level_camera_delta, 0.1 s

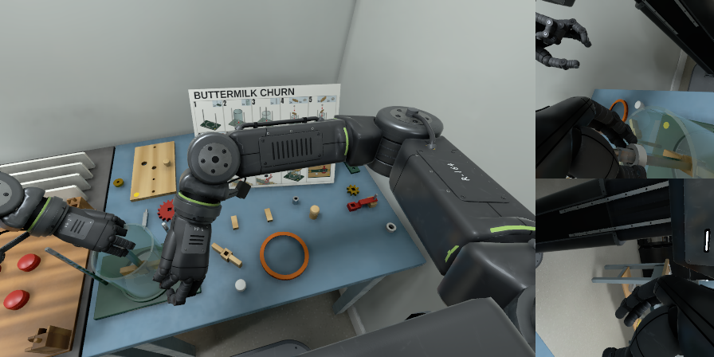R -143 404 123, -59 80 -13, 26 3 -97, 31, tips 13 17 105, 20 61 105, 6 61 105, -8 34 55, -18 33 50. L -291 472 202, 9 97 23, -96 2 28, 21, tips 13 -20 105, 20 -54 106, 6 -55 105, -8 -36 48, -18 -34 44. Base. Camera 656, 0 79 62, 100 0 0

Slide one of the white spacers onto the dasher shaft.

R500500500500500500501t500500500i500500500m500500500r500500500l501500499 L500501500500500500503t500502500i500497500m500498500r500500500l500500500
